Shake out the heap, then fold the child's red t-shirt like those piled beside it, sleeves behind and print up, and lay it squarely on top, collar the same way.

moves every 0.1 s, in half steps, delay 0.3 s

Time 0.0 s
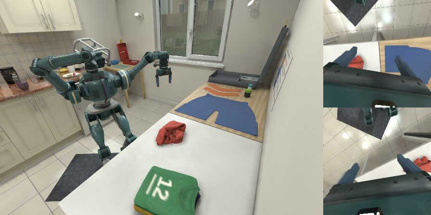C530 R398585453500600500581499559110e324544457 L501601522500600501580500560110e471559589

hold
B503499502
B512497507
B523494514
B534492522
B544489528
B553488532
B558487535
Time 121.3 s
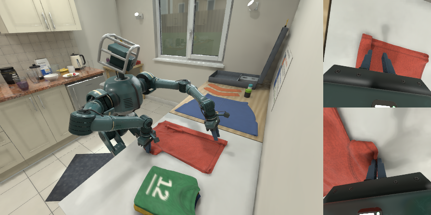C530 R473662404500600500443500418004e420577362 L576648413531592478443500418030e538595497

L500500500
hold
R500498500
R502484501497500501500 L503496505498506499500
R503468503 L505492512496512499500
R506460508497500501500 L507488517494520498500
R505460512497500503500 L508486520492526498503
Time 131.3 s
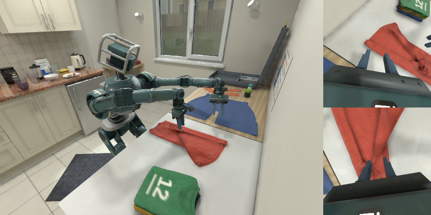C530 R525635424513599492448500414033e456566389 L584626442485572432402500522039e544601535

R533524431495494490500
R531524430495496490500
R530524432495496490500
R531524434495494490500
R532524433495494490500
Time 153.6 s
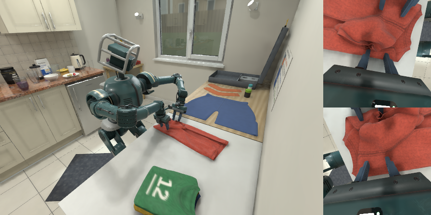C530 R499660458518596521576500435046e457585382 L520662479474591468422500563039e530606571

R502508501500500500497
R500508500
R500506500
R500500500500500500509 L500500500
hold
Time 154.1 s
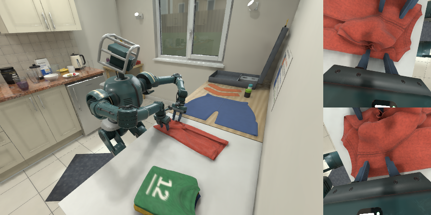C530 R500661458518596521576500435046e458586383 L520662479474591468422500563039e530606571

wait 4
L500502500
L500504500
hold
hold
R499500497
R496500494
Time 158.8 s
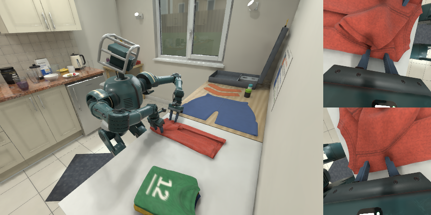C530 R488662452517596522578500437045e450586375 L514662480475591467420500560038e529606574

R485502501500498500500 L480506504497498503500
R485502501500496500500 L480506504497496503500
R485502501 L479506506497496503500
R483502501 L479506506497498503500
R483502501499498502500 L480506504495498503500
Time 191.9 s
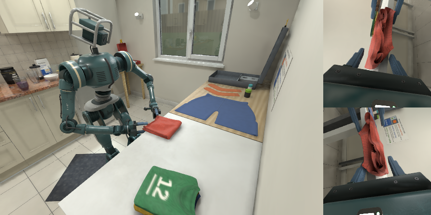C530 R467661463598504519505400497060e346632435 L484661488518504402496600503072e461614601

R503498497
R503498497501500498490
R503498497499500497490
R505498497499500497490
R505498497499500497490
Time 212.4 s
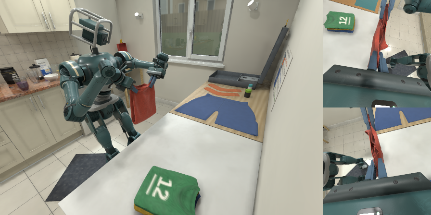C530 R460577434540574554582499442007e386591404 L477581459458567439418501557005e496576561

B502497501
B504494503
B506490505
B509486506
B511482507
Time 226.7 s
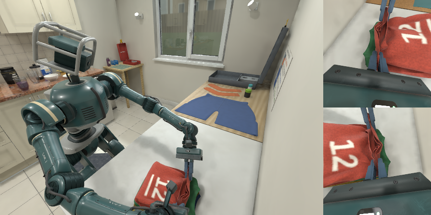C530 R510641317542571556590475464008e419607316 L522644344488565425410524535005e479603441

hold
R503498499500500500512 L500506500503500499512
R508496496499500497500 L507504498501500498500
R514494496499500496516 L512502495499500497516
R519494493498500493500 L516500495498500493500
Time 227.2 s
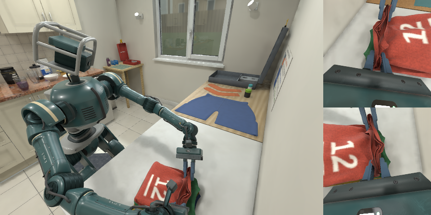C530 R510640317542572555590475464022e419606315 L522644344489565425410525535022e479603442

R521492492495500490516 L519498493497500489516
R521490492494500487500 L522494490496500486500
R521490492494502486513 L524494491496500486513
R520488492496500486500 L524492491496500486500
R518488491495500488505 L523490493496498486505
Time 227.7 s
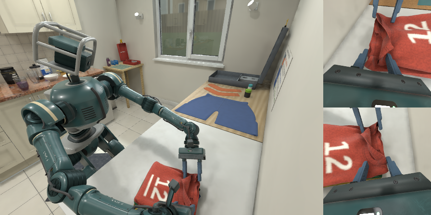C530 R514638315546571553588468465054e421604317 L526642342493563423412531534054e478601438

R517488493495500490500 L520488492496498486500
R512490495497500491500 L515490492497500489500
R507494498 L508492494497500495500
hold
hold
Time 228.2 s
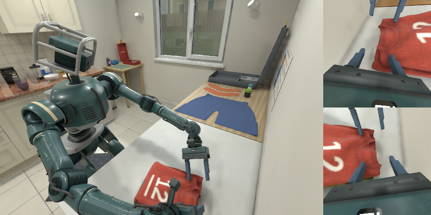C530 R519635313554567550584457467068e422604317 L532640340500561421416543533068e476597434

hold
hold
hold
R496488499 L499488504
R490472497499500502500 L495472509
R482456496501500504500 L488458517501500504500
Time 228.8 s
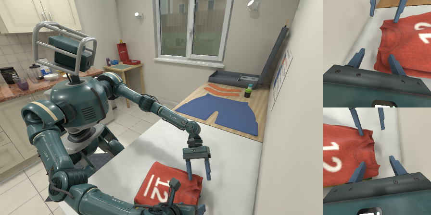C530 R520635313555566550583456467068e422603317 L532639340501560420416544532068e475595432

R473448498503500505500 L481448519502502507500
R469448498503500505500 L476446522502502507500
R465450499504500508500 L473448525504500508500
R461450504505500510500 L468450528503500509500
R456450505505500510500 L464450528503500509500
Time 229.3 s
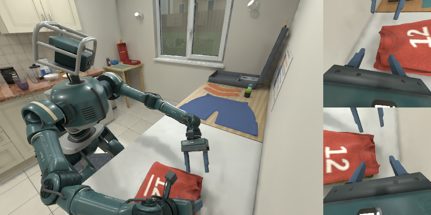C530 R515625312554567551584458466068e419602314 L529629343499561421415541533068e481598443

R455452504503500509500 L464454528503500509500
R455452504503498509500 L462456528505502512500
R454454506505498510500e483492488 L460456527505502512500
R452458506505500510500 L459458529503500509500
R448464506505500512500 L459464531503500509500
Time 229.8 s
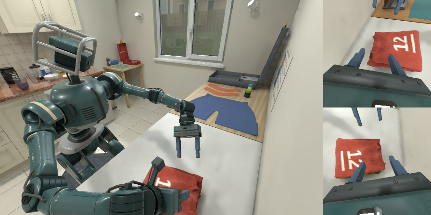C530 R504611313548570553587467465068e412599308 L520616351494563423412533534068e487595457

R445466508503500511500 L454468532505502510500
R444468510503498509500 L452470533505502510500
R442472511505498510500 L449472534503500511500
R440474510505500510500 L449474534503500511500
R443474509505500510500 L452476533505502510500
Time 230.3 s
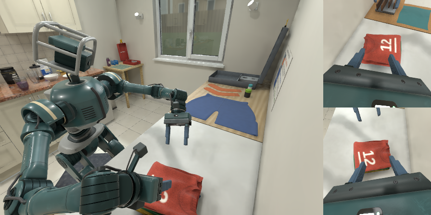C530 R490600315541573555590477464068e406597304 L508605359488566426409523535068e489592466

R452478506504498508500 L460480527504502508500
R467486504503498505500 L471488520503500505500
R484494503501500504500 L486494510
hold
hold
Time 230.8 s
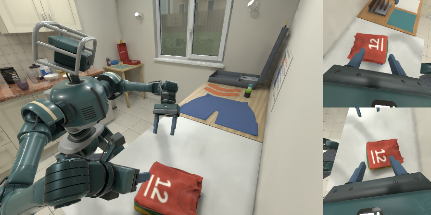C530 R475594317535573558592485463068e397596300 L496599367482566427408514536068e490590475

hold
hold
hold
hold
hold
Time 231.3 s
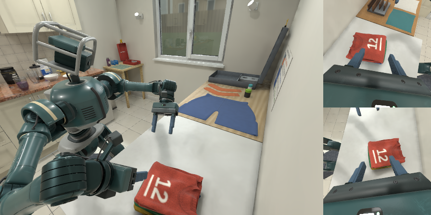C530 R474593317534574558592487463068e396595299 L495598368482567428408514536068e491590476

hold
hold
hold
hold
hold
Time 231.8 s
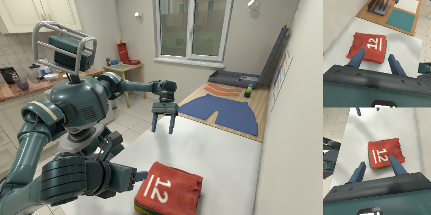C530 R474593317534574558592487463068e396595299 L495598368482567428408514536068e491590476

done
